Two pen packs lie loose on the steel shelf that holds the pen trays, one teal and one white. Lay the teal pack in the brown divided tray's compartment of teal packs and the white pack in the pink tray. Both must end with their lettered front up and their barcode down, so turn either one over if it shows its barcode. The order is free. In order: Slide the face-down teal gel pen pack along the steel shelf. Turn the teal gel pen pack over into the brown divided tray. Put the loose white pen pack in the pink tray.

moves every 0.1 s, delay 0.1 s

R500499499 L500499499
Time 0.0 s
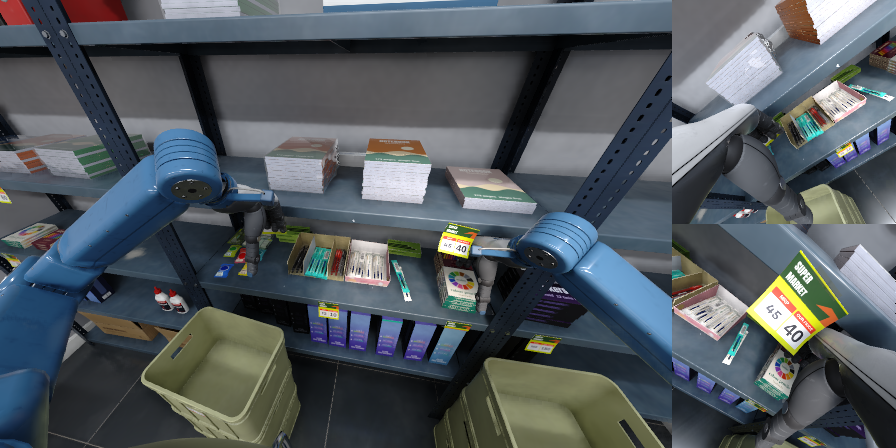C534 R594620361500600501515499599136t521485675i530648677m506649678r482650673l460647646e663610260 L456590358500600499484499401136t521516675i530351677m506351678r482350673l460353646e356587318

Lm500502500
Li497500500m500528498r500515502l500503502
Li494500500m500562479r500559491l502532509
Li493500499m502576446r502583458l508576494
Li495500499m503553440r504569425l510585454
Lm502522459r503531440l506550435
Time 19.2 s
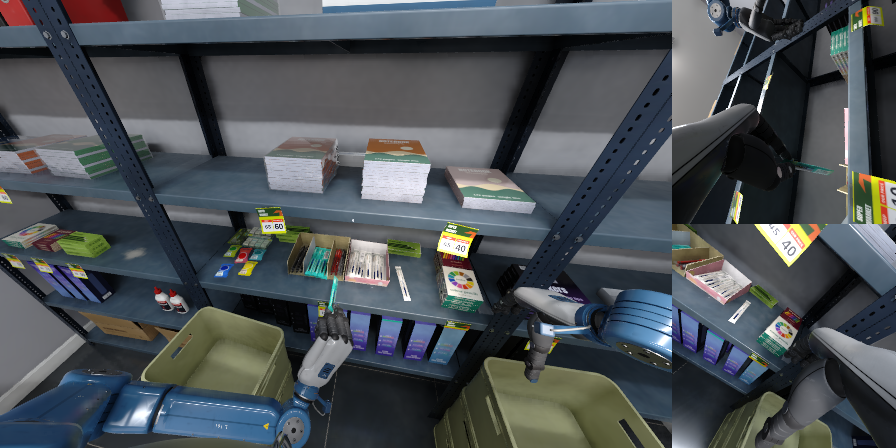C534 R609633329500600501515499599136t521484675i530649677m506649678r482650673l460647646e681572215 L492652357490496599433574497000t521447676i523422678m509436589r486439580l469440572e371639290

L461499513498495470500e502506491
L461500514498495470500e502505492
L461500514498495470500e501505493
L466500512498496474500
L474500509498496481500
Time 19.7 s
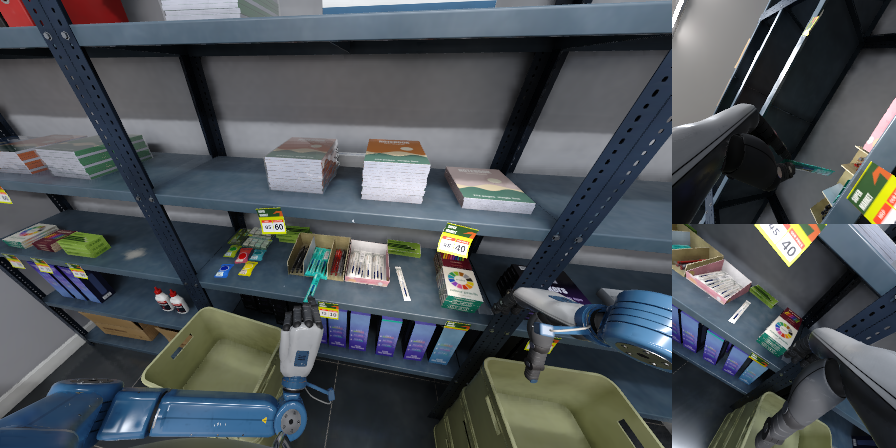C534 R609633329500600501515499599136t521484675i530649677m506649678r482650673l460647646e681572215 L473653364486507599478597490000t521447676i523422678m509436589r486439580l469440572e369640286

L483500505499496488500t503487496
L492500502
hold
hold
hold
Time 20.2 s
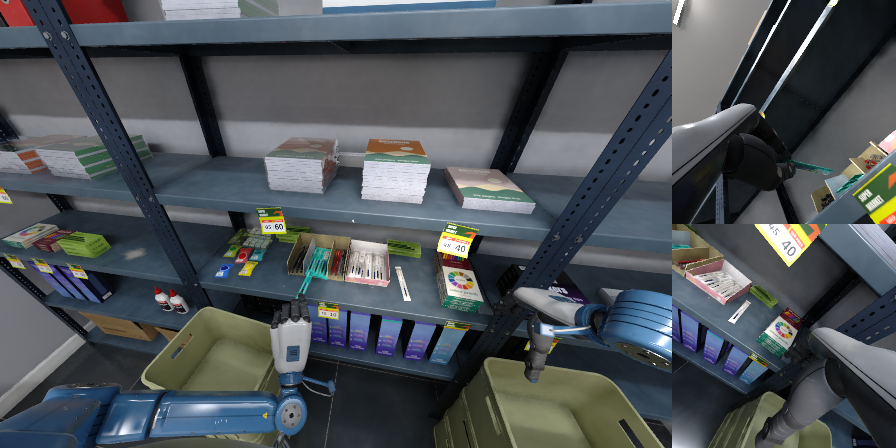C534 R609633329500600501515499599136t521484675i530649677m506649678r482650673l460647646e681572215 L469653366484509598488599489000t522447676i523422678m509436589r486439580l469440572e370641285

L500500506
L502501515
L506502528
L508504537e514501518
L510504543e517501521
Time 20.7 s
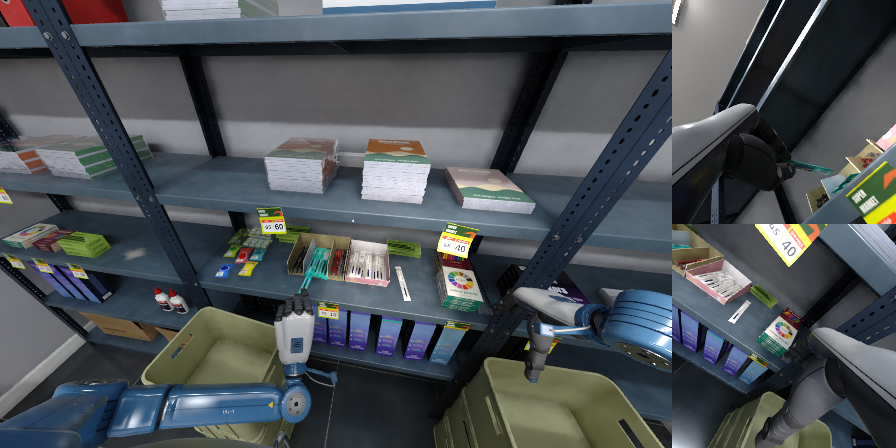C534 R609633329500600501515499599136t521484675i530649677m506649678r482650673l460647646e681572215 L471654376483508598488599490000t522447676i523422678m509436589r486439580l469440572e374642289

L509504544e518501520
L509504542499500499500e518502518
L508504538e517501517
L507506530
L504507522
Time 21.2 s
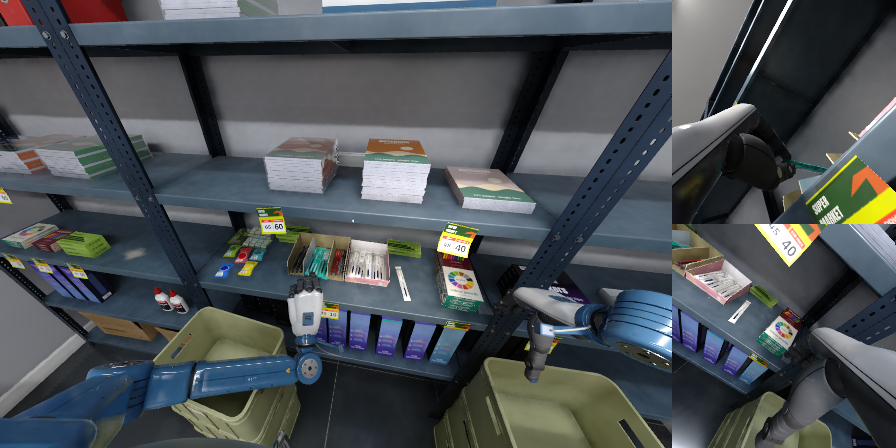C534 R609633329500600501515499599136t521484675i530649677m506649678r482650673l460647646e681572215 L475657396483508598489599490000t522447676i523422678m509436589r486439580l469440572e382643298

L502507512
L500505506
hold
L499500500
hold
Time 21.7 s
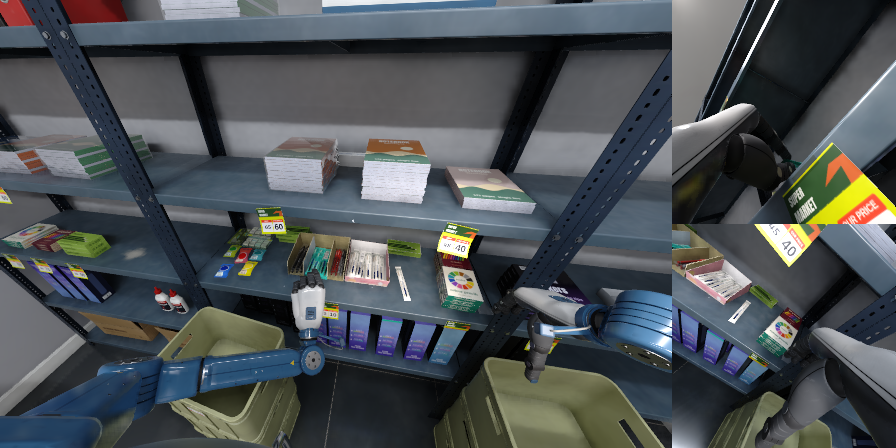C534 R609633329500600501515499599136t521484675i530649677m506649678r482650673l460647646e681571215 L476660400483509598489599489000t522447676i523422678m509436589r486439580l469440572e384644299

hold
Lt501493498i501506498
L499499500499500500500t499500500i500501500
L499500500494499499500t500501500i500499500
L499501501489499498500
L499503502485499498500t501500500i500499500
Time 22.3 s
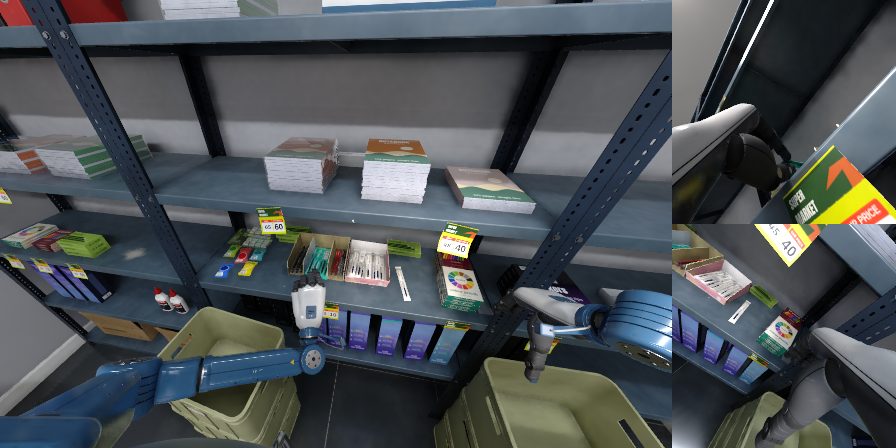C534 R609633329500600501515499599136t521484675i530649677m506649678r482650673l460647646e681572215 L476660400482517597490598481000t521449677i523420678m509436589r486439580l469440572e383643298

L499504503483499499500t501501500i500499500
L499505501482499501500t500505500i499495500m500500501r500500501l500500501e493494502
L499505497484500502500t500506499i499493499m500500503r500500504l500501502
L498503489490500502500t499503500i499495500m500502510r500503508l501503507
L496500482495500500500m500501506r500502505l501502505
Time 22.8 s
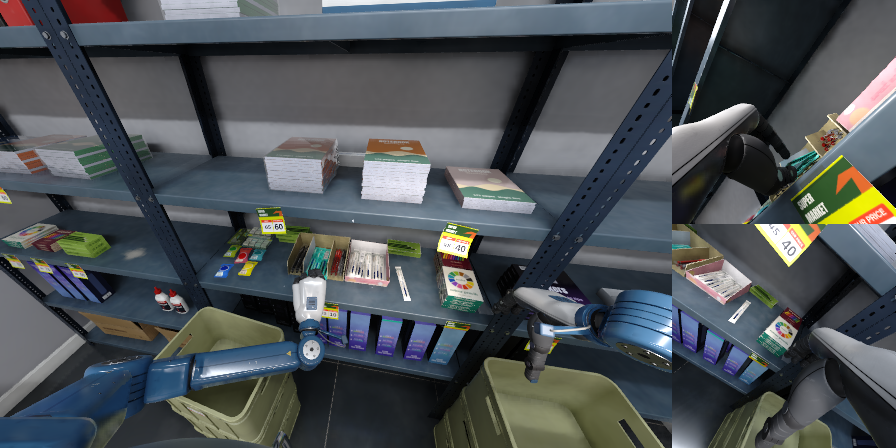C534 R609633329500600501515499599136t521484675i530649677m506649678r482650673l460647646e681572215 L476664399481541589490590457007t522454676i522414678m510437593r486440584l469442575e379641298

L496496480t500499500m499501509r500503508l501502507
L496492485t500499500m499501508r500502506l501501506
L498493496r500502505l501502504
L501495507m500500503r500500503l500500502
L502497517l500500501e507498511
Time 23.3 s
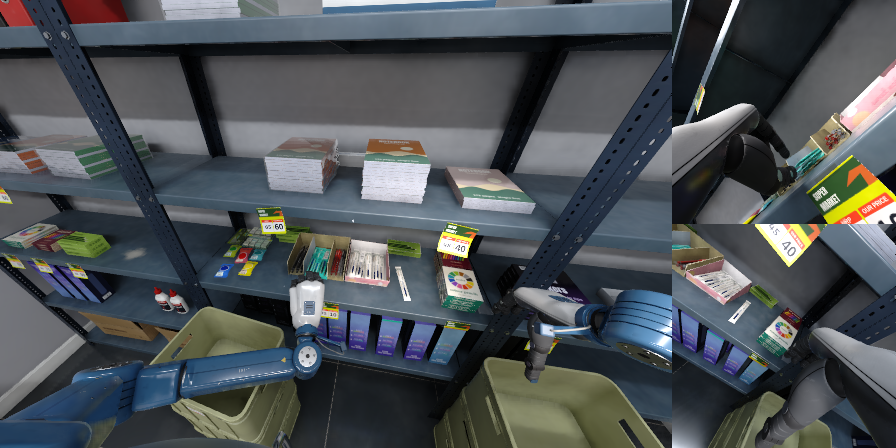C534 R609633329500600501515499599136t521484675i530649677m506649678r482650673l460647646e681572215 L475662395481542589490589455006t521453677i522414678m509439605r486443593l470445583e377641296

L502498519e507497512
L502498518m500500501
L502499513
L500498503
L497495492
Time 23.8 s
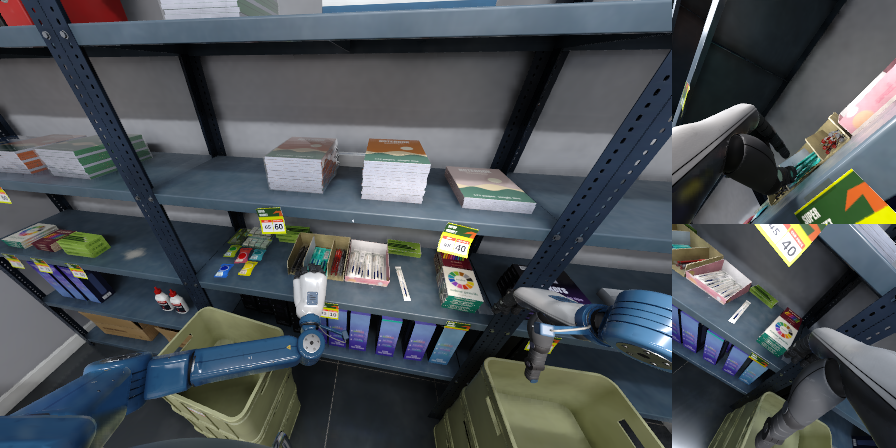C534 R609633329500600501515499599136t521484675i530649677m506649678r482650673l460647646e681572215 L477662402481542589491589455006t521453677i522414678m509439605r486443594l470445584e380640299

L495487477
L493478466e486495491
L492468460e483493492
L492462462e484492493
L493465469e488494495
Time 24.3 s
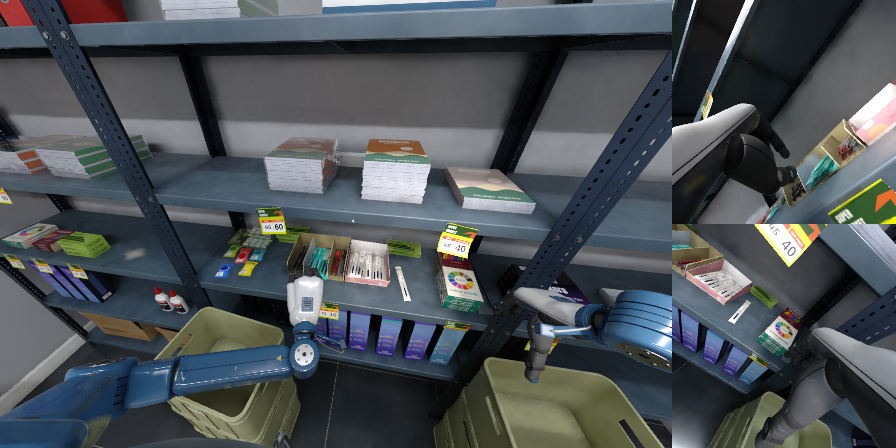C534 R609633329500600501515499599136t521484675i530649677m506649678r482650673l460647646e681571215 L474650387481543589490589455006t521453677i522414678m509439606r486443594l470445584e373638295

L495473477
L496486487
L498494495
hold
hold
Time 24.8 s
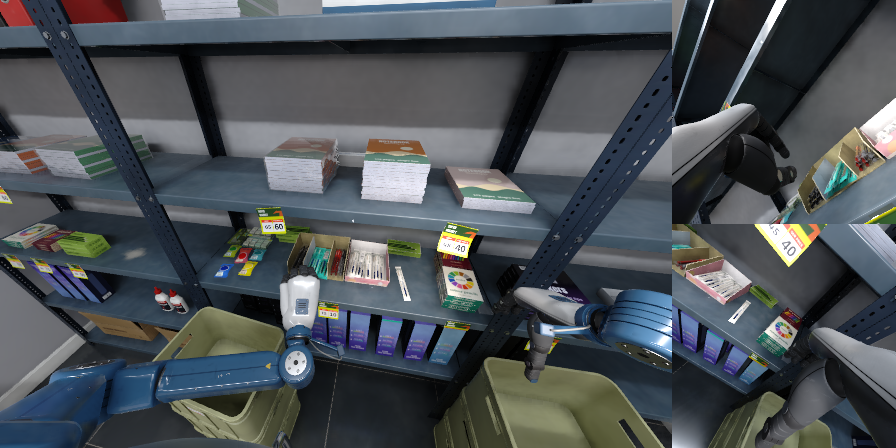C534 R609633329500600501515499599136t521484675i530649677m506649678r482650673l460647646e681572215 L473643381481542589490589455006t521453677i522414678m509439606r486443594l470445584e370637294

hold
Lt500502501i500497501
Lt499515503i498482503
Lt499536503i498460502
Lt500551499i499453499
Lt501543496i501458495
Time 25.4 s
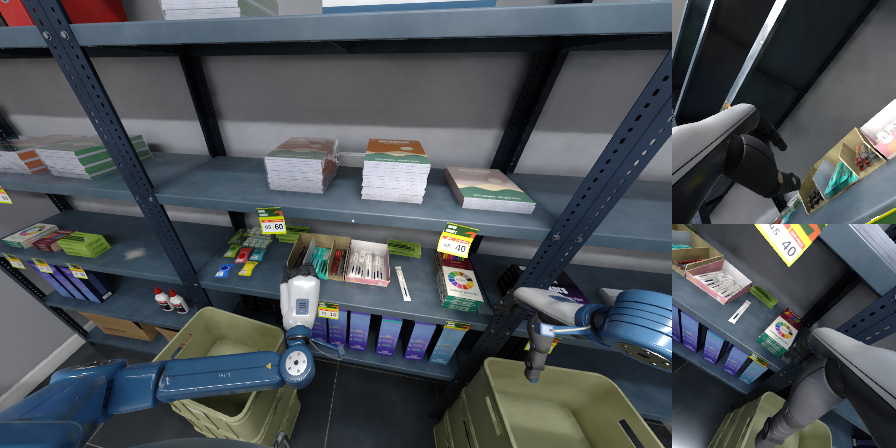C534 R609633329500600501515499599136t521484675i530649677m506649678r482650673l460647646e681572215 L473643381481542589490589455060t520488680i520375681m509438606r486443594l470445584e370637294

Lt501527495
hold
hold
hold
Lt500501500
hold
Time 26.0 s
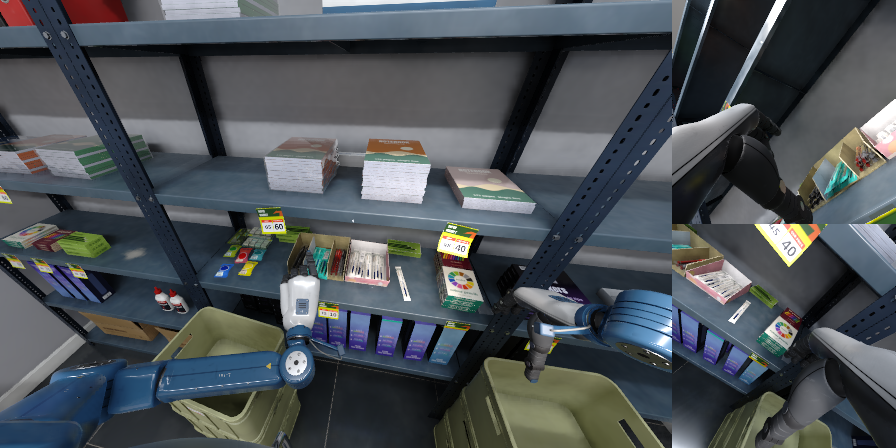C534 R609633329500600501515499599136t521484675i530649677m506649678r482650673l460647646e681572215 L473643381481542589490589455099t521516675i521352676m509438606r486443594l470445584e370637294

hold
L506499496500499504500t500491502i500509502
L514499493500498509500t500488502i500513502
L527500488501496516500t500489501i500514501
L536500485500495521500t500492500i500511500e541520515
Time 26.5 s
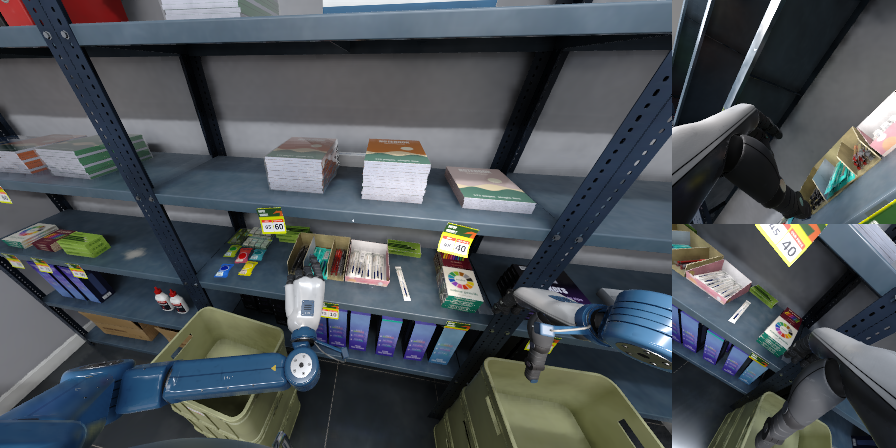C534 R609633329500600501515499599136t521484675i530649677m506649678r482650673l460647646e681572215 L477643380476541588484588455083t521506677i521363678m509438606r486443594l470445584e373639295

L545501484498496524500t500492500i500510500e549520518
L548500487495498524500t500490500i500510500e551517519
L551502490492500523500t500490500i500510500e550514517
L553501492490504521500t500491500i500510500e548509518
L554501495487508519500t500491500i500510496e542503519
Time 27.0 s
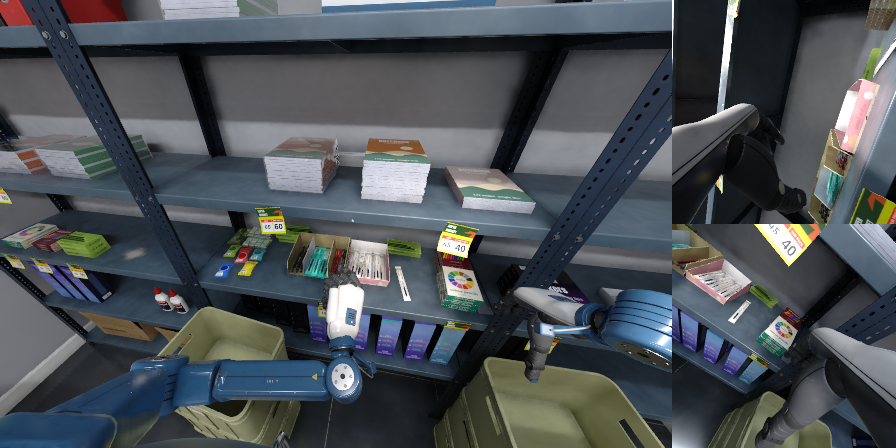C534 R609633329500600501515499599136t521484675i530649677m506649678r482650673l460647646e681572215 L502644374457533584450568447059t521490677i522382678m509438606r486443594l470445584e401649305

L554502498486512517500t500491499i500511489e536498521
L552502502485515514500t500492498i500510484e528492522
L550503504485518511500t500492493i502509483e521488523
L548503507485520509500t500491487i502508490e514483525
L546504508485521508500t501492485i501504496e510480526
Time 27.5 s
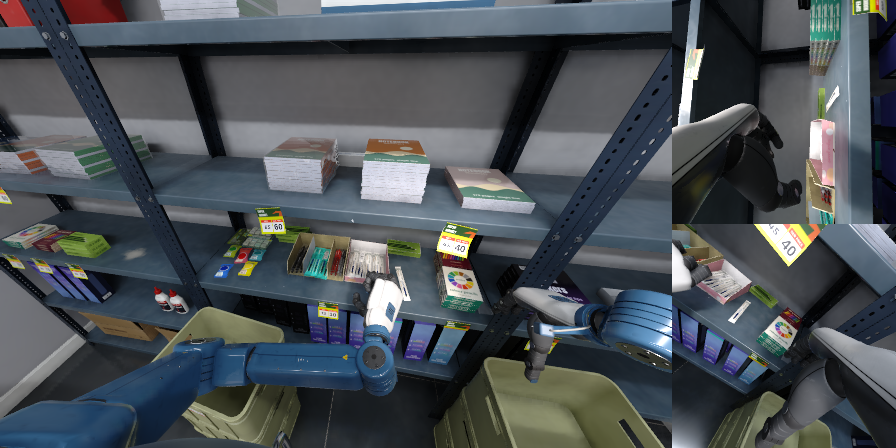C534 R609633329500600501515499599136t521484675i530649677m506649678r482650673l460647646e681572215 L529646375467543584423539450035t522475670i523400657m509438606r486443594l470445584e416646316

L545503509485522508500t500496490i500503499e508476528
L544503510486523507500t501496491e507474529
L544502511486524506500t501496494e506470530
L543503512486524505500t501496496e506467531
L542502512487524505500t501496499e508464531
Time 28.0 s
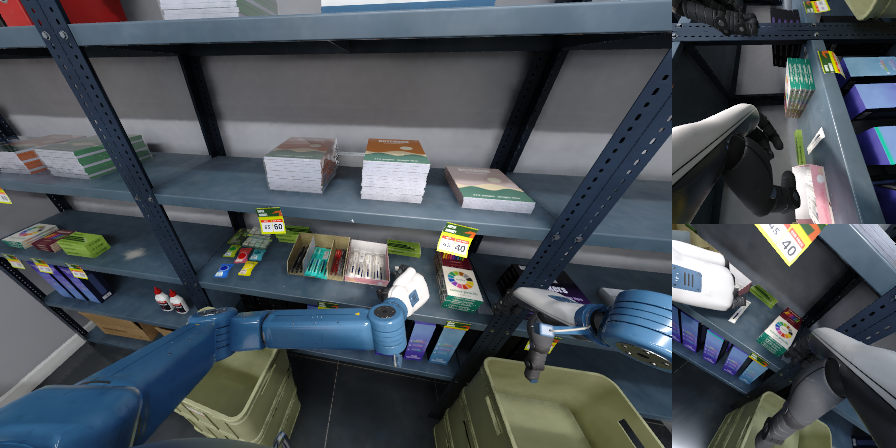C534 R609633329500600501515499599136t521484675i530649677m506649678r482650673l460647646e681572215 L553650381489558581405517475025t523467655i524403656m509438606r486443594l470445584e422633330

L540503511488522505500e510463530
L532501509490518503500
L522500506492513501500t500499500
L509500503494508499500t500499500
hold
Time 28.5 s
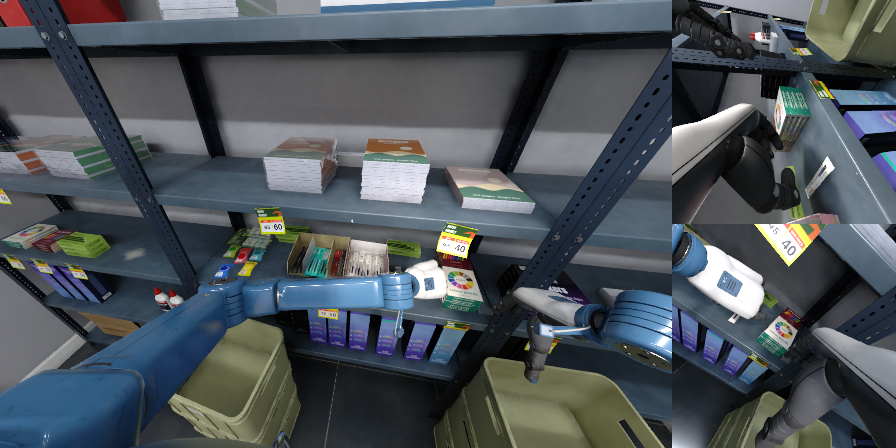C534 R609633329500600501515499599136t521484675i530649677m506649678r482650673l460647646e680572214 L568652384504568573400507498022t524464655i524403656m509438606r486443594l470445584e427621340

hold
hold
hold
L497505503
L494512508500500500500
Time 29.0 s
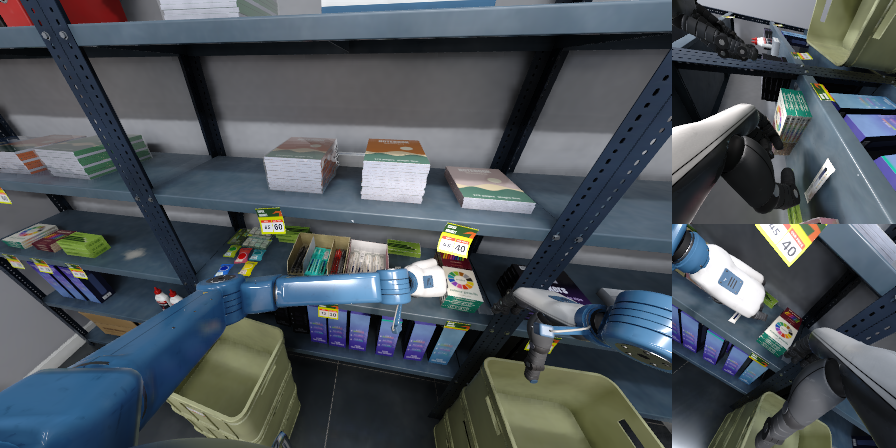C534 R609633329500600501515499599136t521484675i530649677m506649678r482650673l460647646e681572215 L569652385506569572400509500022t524464655i524403656m509438606r486443594l470445584e426620340

L488523515
L485529520
L485532520
L489528516
L494523509
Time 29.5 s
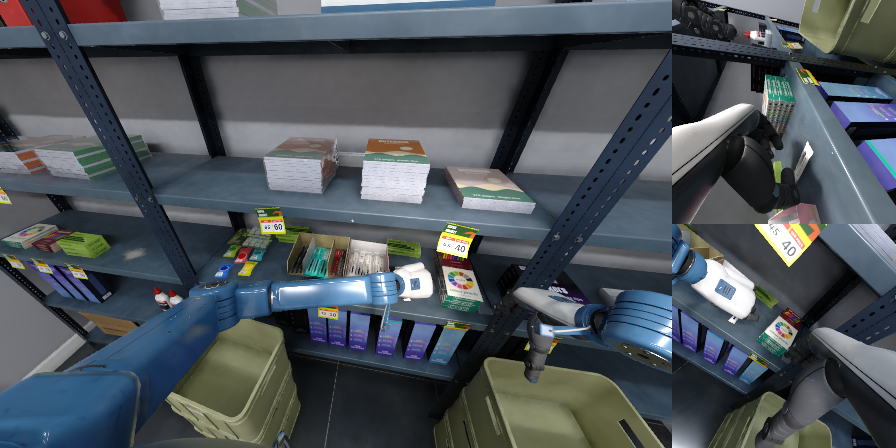C534 R609633329500600501515499599136t521484675i530649677m506649678r482650673l460647646e681572214 L563666393506570572400508500022t524464655i524403656m509438606r486443594l470445584e421623337

L497518506
L499512502
L499508501
hold
hold
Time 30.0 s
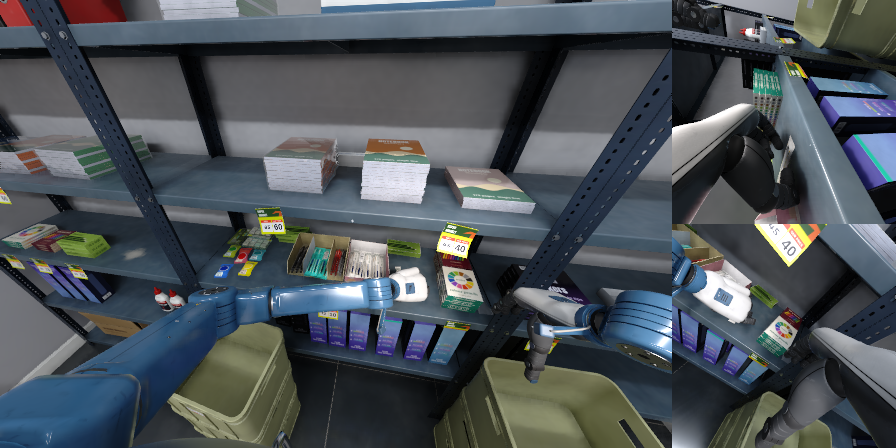C534 R609633329500600501515499599136t521484675i530649677m506649678r482650673l460647646e681572215 L562672396506569572400509500021t523463654i524403656m509438606r486443594l470445584e421626336

hold
L498501500500501500500t502497501i501503500
L498501501t502496501i501505500
hold
Li500505500
Lt501498500i500505500
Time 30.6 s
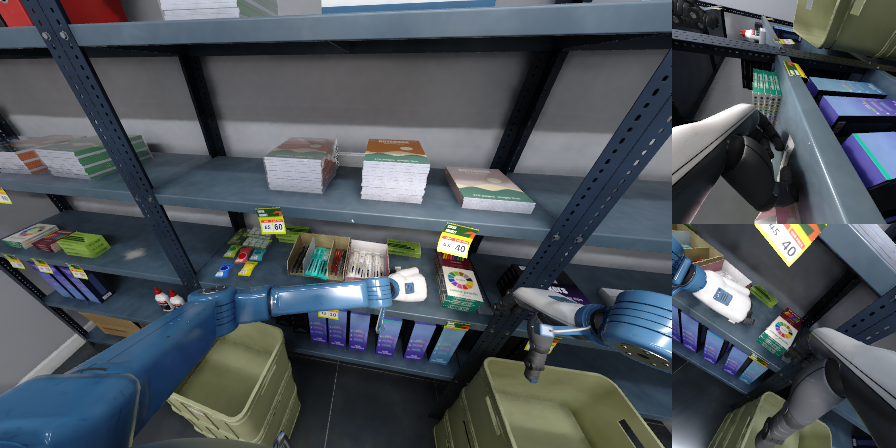C534 R609633329500600501515499599136t521484675i530649677m506649678r482650673l460647646e681572215 L562672396507569572400508501016t523460654i525407656m509438606r486443594l470445584e421625336

Li500505500
Lt502497500i501505500
Lt502497501i501505500
Lt502497501i501505500
Lt502496501i500505500
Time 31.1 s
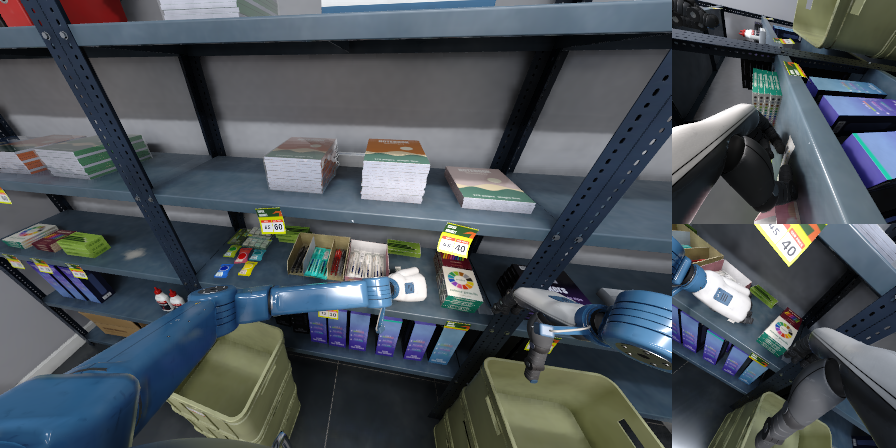C534 R609633329500600501515499599136t521484675i530649677m506649678r482650673l460647646e681572215 L562672396507569572400508501009t523457654i526415657m509439605r486443594l470445584e421625336

Lt502496500i500505500
Lt501496500i500505500
Lt502499500i500502499
L499500499t502496498i501504497m500500497r500500497l501500498
L498498500t502494497i501507496m500501495r500500496l501499496
L498493499t502493497r500500496e501494504
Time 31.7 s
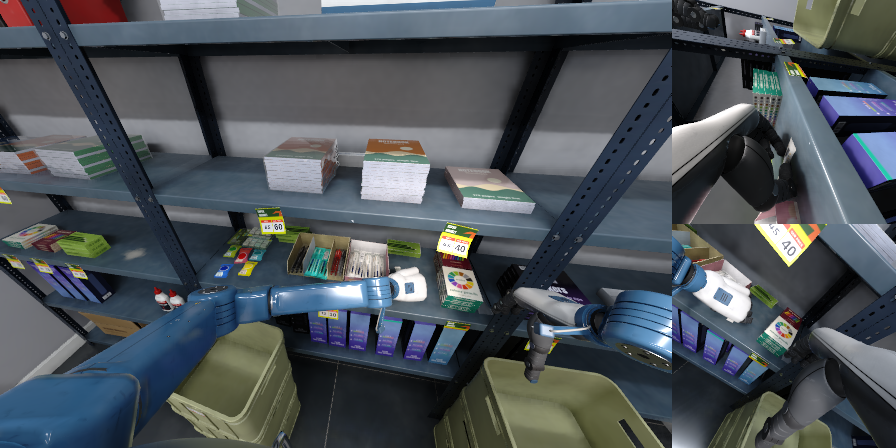C534 R609633329500600501515499599136t521484675i530649677m506649678r482650673l460647646e681572215 L562672396507569572400509501005t523455654i526418657m509439604r486443592l470444583e420625336

L498485499m500500495r500500496l501499496e501491507
L499476499t501495499i501505498m500500495r500500496l501499497e500488509
L497468500m500500495r499500496l500499497e499485510
L491466502502501500500m500500496r499499496l500499497e492483509
L480472504505501499500i501504498m500499496r500499496l500499497e480487504
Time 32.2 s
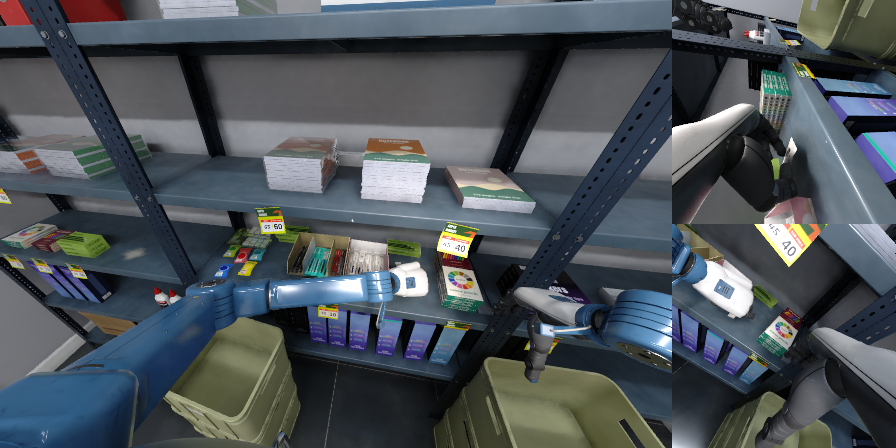C534 R609633329500600501515499599136t521484675i530649677m506649678r482650673l460647646e681572214 L562662396507569572400509501005t524455655i526419657m509439596r486443586l470443577e418619339

L468483510507502499500i501505498r500499497l500499497e469490499
L459492515506503499500t501494497i501506497m500499497r500499497
L455497521504504500500t501493497m500499497r499498498l500499498
L455501525502504500500i501507496m500498498r499498498
L459501529499504501500t500492497i501508496m500498498
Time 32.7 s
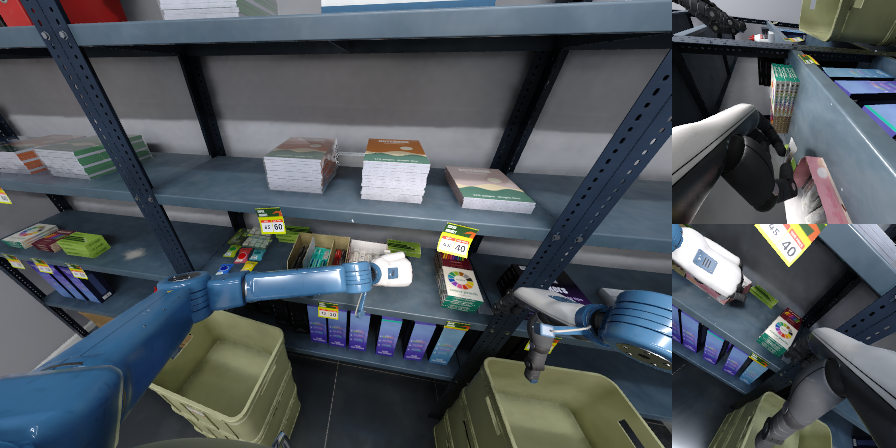C534 R609633329500600501515499599136t521484675i530649677m506649678r482650673l460647646e681571214 L545656403511562578401509507006t524455655i526419657m509437590r486441581l469441573e399612337

L464502532495504502500m500499499r500498498
L472500532493503501500t501491496
L481500526493502501500t501492497i501507497
L489500517494501501500t501496499
Lt500503503i499497503m499502517r500504514l501504512
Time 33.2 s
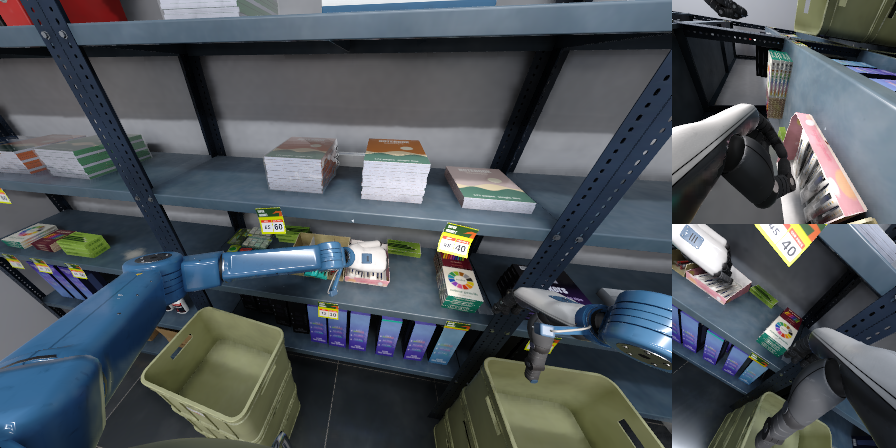C534 R609633329500600501515499599136t521484675i530649677m506649678r482650673l460647646e681571214 L531657416514568572401508512000t525446652i527427653m509436589r486439579l469441573e392597341

Lt500501503i500499503
Lt500497502
Lt500495501i500502501r500500503
L499500499t500495500
L502506496t500499499i500501499
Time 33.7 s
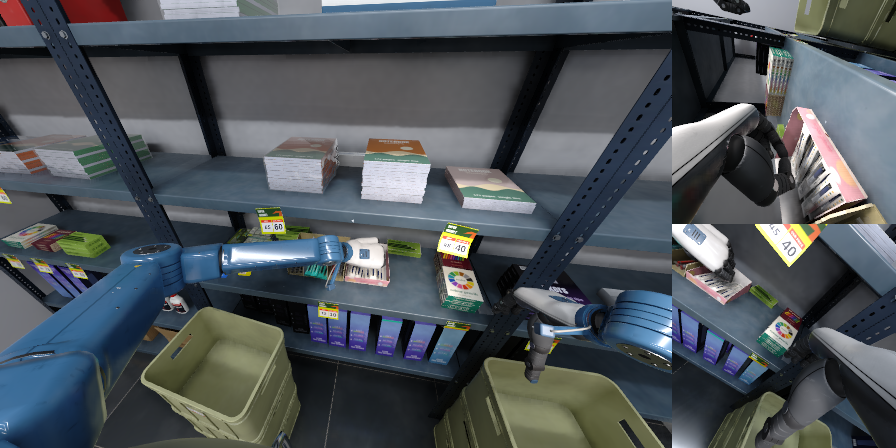C534 R609633329500600501515499599136t521484675i530649677m506649678r482650673l460647646e681571214 L530657417514570571401508511000t524444655i527425657m508438605r486443593l470445584e392596342

L504513493t501496498i501505497m500500498r500500498l501500498
L505516492t500498498i500504498m500501495r500500496l501500496
L503514496t500498499i500503499r500500496
L501509500m500500495r500500496l500499497
L499505504r500499497l500499498
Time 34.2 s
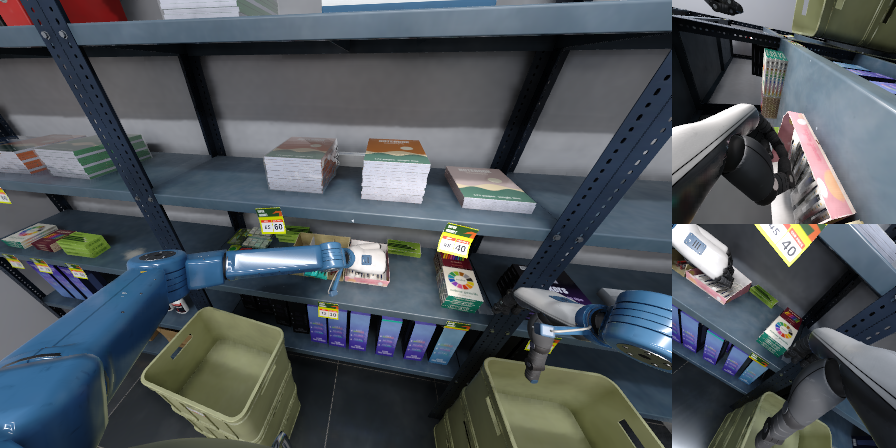C534 R609633329500600501515499599136t521484675i530649677m506649678r482650673l460647646e681571214 L533664415514570570401508511000t524444654i527427656m509439601r486443589l470445581e394601341

L499503506m500499497r500499497l500499498
L500503507t500498499
L501500506
L500500505i500501499
hold
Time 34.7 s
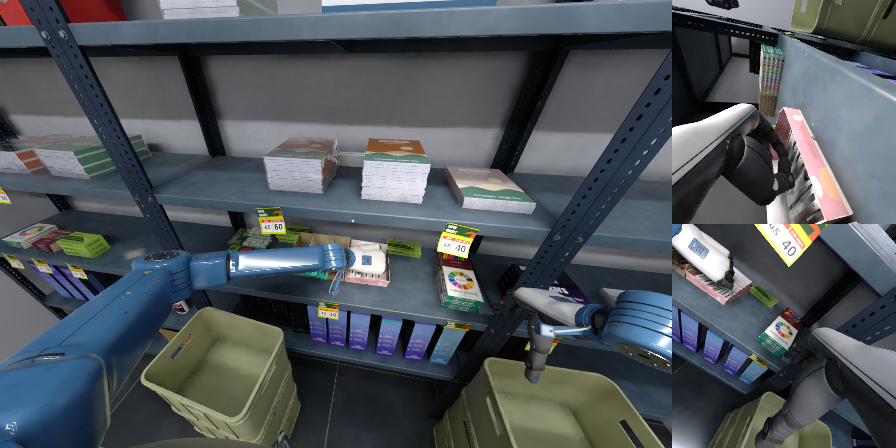C534 R609633329500600501515499599136t521484675i530649677m506649678r482650673l460647646e681571214 L533665419514570570401508511000t524444654i527427657m509438597r486442586l470443578e396601341

Li501501499m499500499
Lt501499499
Lt500499499
hold
L499497499t500501500i500499500m500500501
L499495498t500510502i499489501m500500503r500500503l501500502
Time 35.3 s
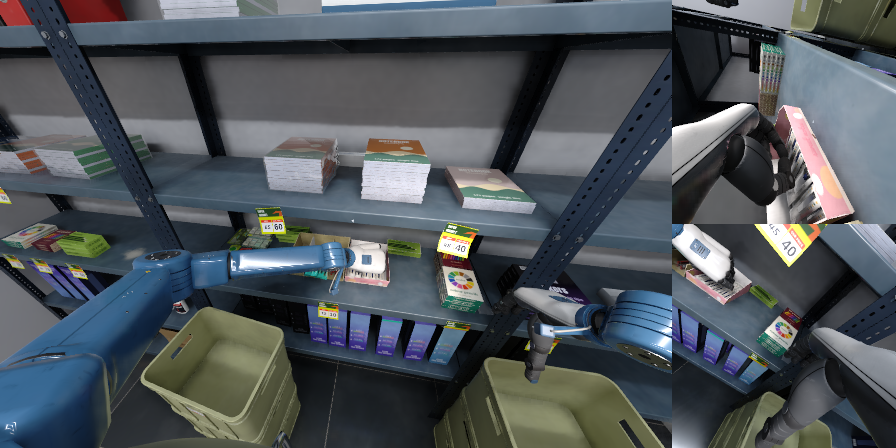C534 R609633329500600501515499599136t521484675i530649677m506649678r482650673l460647646e681571214 L533665419514570570401508511000t524444654i527426656m508438597r486442586l470443578e396600342

L498489494t499518500i497478500m500498505l501501505
L497482488t499520502i497478500m501498505l500501506e494491501
L495477478i497486499m501500503r500500503l500501503e490492499
L493478467t500506500m501501502l500500502e486497495
L492482457m500502503r500500503e484504491
